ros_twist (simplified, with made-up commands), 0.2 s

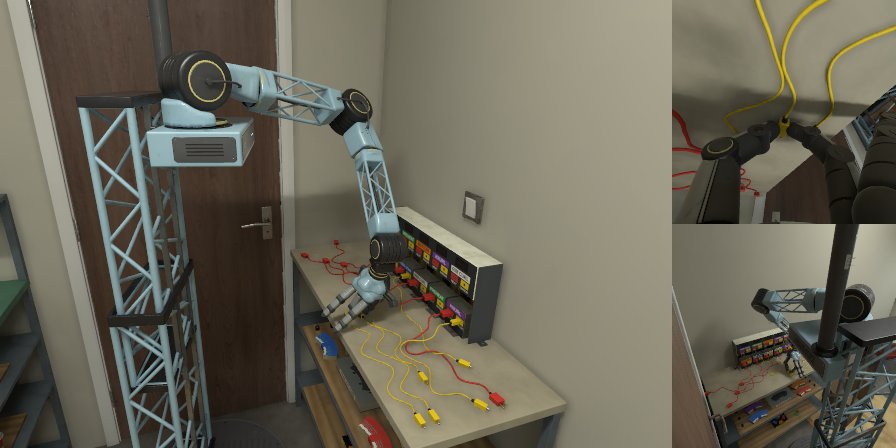R 502 62 24, -18 33 -93, -87 -50 -1, 7, tips 0 -17 175, 30 123 159, 0 13 177, -30 126 155. Base. Camera 285 -1076 737, 11 94 -34, 99 -11 2

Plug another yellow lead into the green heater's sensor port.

twist: {linear: {x: 0.011, y: -0.002, z: 0.056}, angular: {x: 0.01, y: 0.02, z: -0.07}}
gripper: {position: 0.000}
thumb: {thumb_x: 0.000, thumb_y: 0.000, thumb_z: 0.000}
index: {index_x: 0.000, index_y: 0.000, index_z: 0.000}
middle: {middle_x: 0.000, middle_y: 0.000, middle_z: 0.000}
ring: {ring_x: 0.000, ring_y: 0.000, ring_z: 0.000}
cmd_vel: {linear: {x: 0.000, y: 0.000}, angular: {z: 0.00}}
